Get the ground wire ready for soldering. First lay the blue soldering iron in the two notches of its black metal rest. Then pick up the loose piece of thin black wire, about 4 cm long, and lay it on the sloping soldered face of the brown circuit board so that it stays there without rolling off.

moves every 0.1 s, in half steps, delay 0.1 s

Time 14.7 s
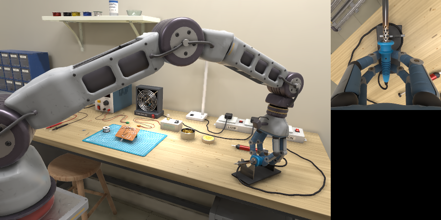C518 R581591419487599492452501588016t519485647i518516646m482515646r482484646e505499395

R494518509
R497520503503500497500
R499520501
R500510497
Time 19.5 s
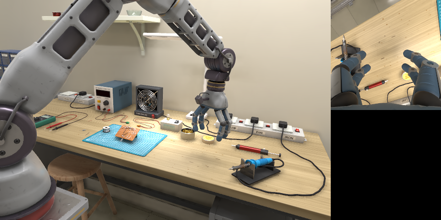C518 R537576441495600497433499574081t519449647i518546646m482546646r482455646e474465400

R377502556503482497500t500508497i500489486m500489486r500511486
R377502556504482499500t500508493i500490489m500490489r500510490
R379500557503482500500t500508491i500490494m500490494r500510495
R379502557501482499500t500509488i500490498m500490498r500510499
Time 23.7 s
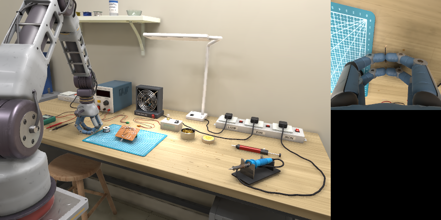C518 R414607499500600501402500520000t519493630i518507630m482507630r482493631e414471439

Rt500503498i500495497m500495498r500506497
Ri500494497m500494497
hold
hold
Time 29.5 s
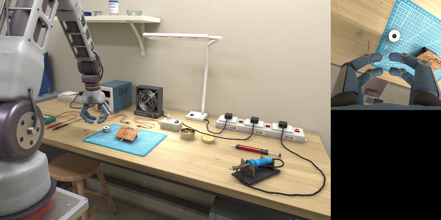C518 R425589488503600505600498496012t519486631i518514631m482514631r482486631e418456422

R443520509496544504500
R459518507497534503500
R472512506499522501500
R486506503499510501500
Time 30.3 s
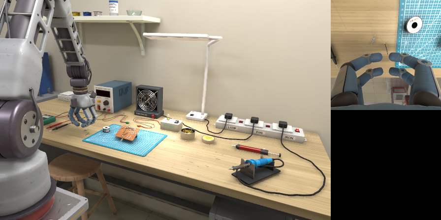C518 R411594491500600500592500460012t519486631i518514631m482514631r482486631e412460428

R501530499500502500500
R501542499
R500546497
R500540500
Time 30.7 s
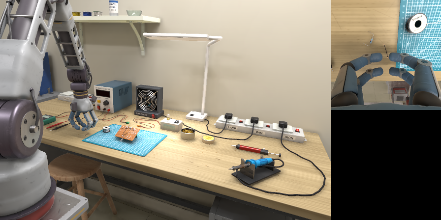C518 R411600490500600500591500460012t519486631i518514631m482514631r482486631e412463431

R500528500
R500520500
R500516500
R500510500
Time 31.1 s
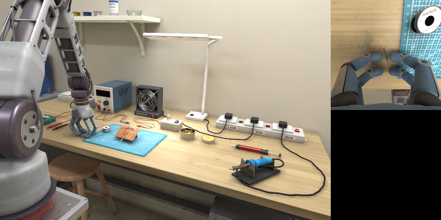C518 R411607490500600500591500460012t519486631i518514631m482514631r482486631e412467435

Rt500501500i500498500m500499500r500502500
R500506500t500504500i500495500m500496500r500505500
hold
Rt500504501i500495501m500496501r500504501
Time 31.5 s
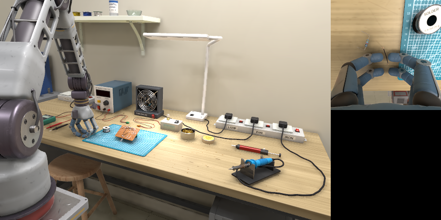C518 R411607490500600500591500460006t519489630i518511630m482512630r482489630e412467436

Rt500503501i500496501m500496501r500504501
Rt500503501i500496501m500496501r500504501
Rt500504500i500496500m500496500r500504500
Rt500499500i500499500m500499500r500501500
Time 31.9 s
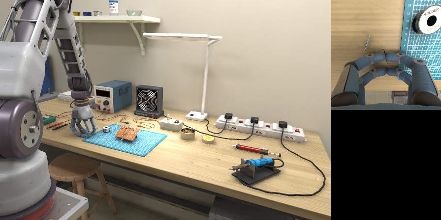C518 R411607490500600501591500460000t519493631i518507631m482508630r482493630e412467436

Rt500502499i500496498m500496498r500504498
Rt500503498i500494497m500495497r500505497
hold
hold
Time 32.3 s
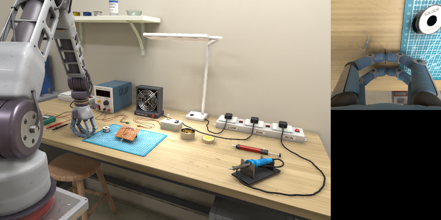C518 R411607490500600501591500460000t519493630i518506630m482507630r482494630e412467436

R500500500
R500492500
R500486500
R500484500
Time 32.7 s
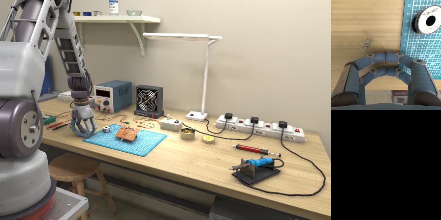C518 R411606490500600500591500460000t519493630i518505630m482507629r482494629e412467435

R500484500
R500482500
R500472500
R500466500
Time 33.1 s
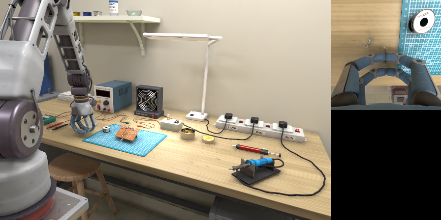C518 R411602490500600500591500460000t519493630i518505630m482507629r482494629e412465433

R500466500
R500474500
R500484500
hold
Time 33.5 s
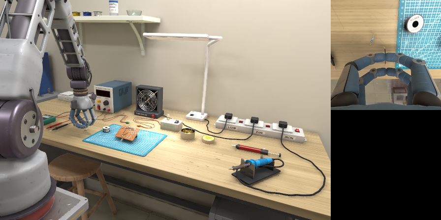C518 R411596490500600501591500460000t519493630i518505630m482507629r482494629e412461429

hold
R500500500
R501498499500498500500
R510492499500492500500
R521484496500484500500
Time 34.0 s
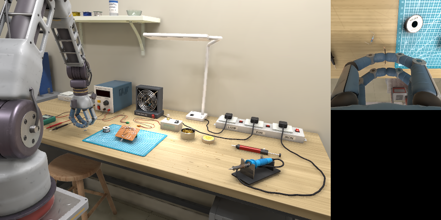C518 R411595490500600500592500461000t519493630i518505630m482507629r482494629e412461428

R537472491503470497500
R551464488504458496500
R562462486504450496500
R569466484506444494500
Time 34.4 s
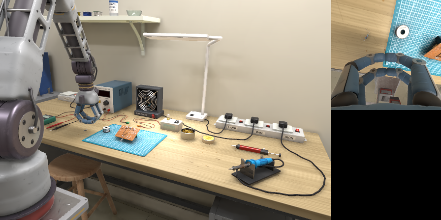C518 R420589488502600503599499485000t519493630i518505630m482507629r482494629e416457423

R569470484507442493500
R569476484507444490500
R569484484506444489500
R569490484507444487500
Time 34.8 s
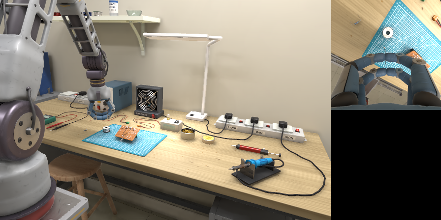C518 R436583485505599509596493527000t519493630i518505630m482507629r482494629e421452415

R566496484508444486500
R566498484507444484500
R568504486507446484500
R566506487506448483500
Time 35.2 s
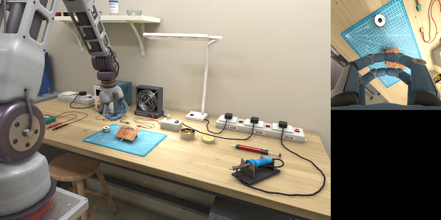C518 R450582482509598517576482563000t519493630i518505630m482507629r482494629e426450410

R561510490506454483500
R552516496503462486500
R537522503501474490500
R524524507501484493500
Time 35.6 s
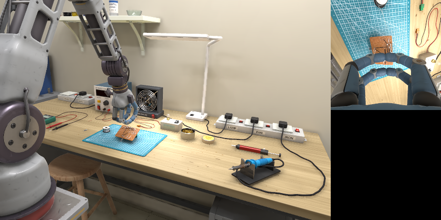C518 R463585480513596524550473582000t519493630i518505630m482507629r482494629e432450409

R511516506
hold
hold
hold
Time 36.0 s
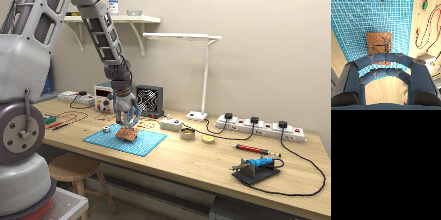C518 R465588481514596525545471584000t519493630i518505630m482507629r482494629e434452412

R503508506
R507516513
R509520514
R507520513
R504518510501502501500
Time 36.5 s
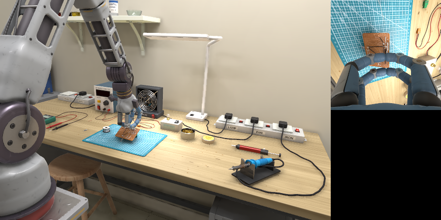C518 R466590483514596525546471584000t519493630i518505630m482507629r482494629e435454415

R503512506
R501512504
R501512504
hold
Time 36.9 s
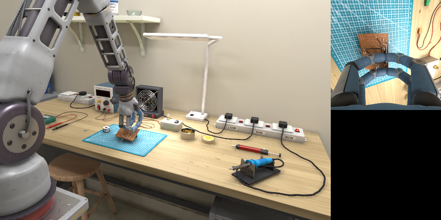C518 R467594485513596526547471584000t519493630i518505630m482507629r482494629e437456418

hold
hold
hold
R500498500t500502499i500498498m500497499r500503499
Rt500501500i500501500m500500501r500500501
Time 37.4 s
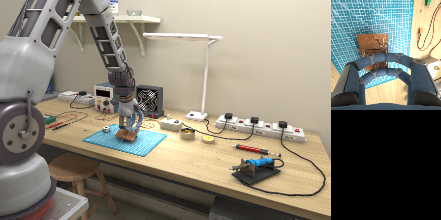C518 R467594485514596526547471584000t519493630i518505630m482507629r482494629e437457418

Rt500498500i500503500m500503501r500497501
Rt500496500i500504500m500504500r500496500
Rt500497500m500503500r500496500
hold
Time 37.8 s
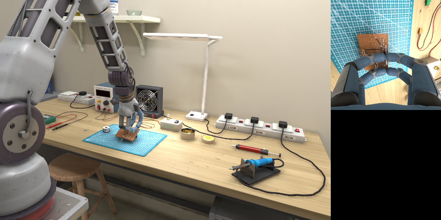C518 R467594485514596526547471584001t519491630i518508630m482509630r482492631e437457418

hold
R499496499i500501500
R499490496
R497482494
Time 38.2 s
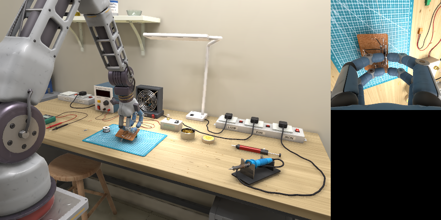C518 R467594485514596526547471584004t519490630i518510630m482510630r482489631e437457418

R497476494t500498500i500502500m500502500r500498500
R494456489t500495500i500505500m500505500r500495500
R491438483t500492500i500508500m500508500r500492500
R489424480t500489501i500510500m500510500r500490500
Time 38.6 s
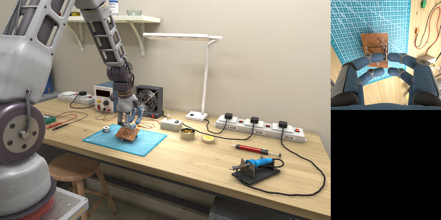C518 R466588483514596526546471584009t519488631i518512630m482512630r482488631e435453413

R489426480t500489500i500511500m500511500r500489500
R491440483t500493500
R494462489
R497480494
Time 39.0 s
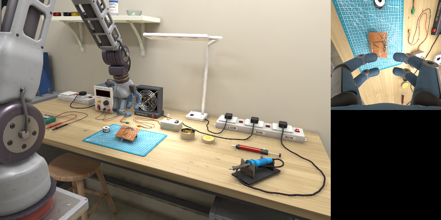C518 R464573479514596526546471584033t519475631i518524630m482524630r482476631e429446401

hold
hold
hold
hold
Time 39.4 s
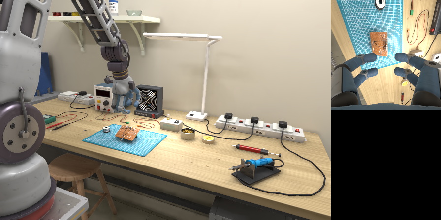C518 R463570478514596526546471584035t519474631i518525630m482525631r482474631e428445398

hold
hold
hold
hold
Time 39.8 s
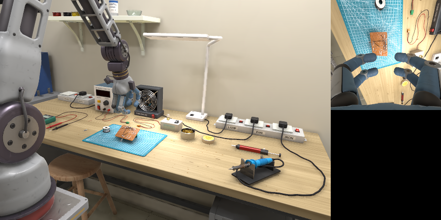C518 R463570478514596526547471584035t519474631i518525630m482526631r482474631e428445398

hold
hold
hold
hold
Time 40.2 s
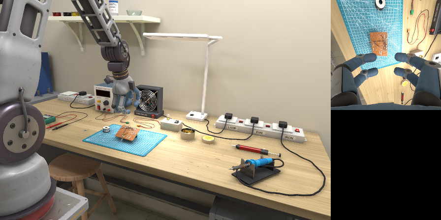C518 R463570478514596526547471584035t519474631i518525630m482526631r482474631e428445398

done
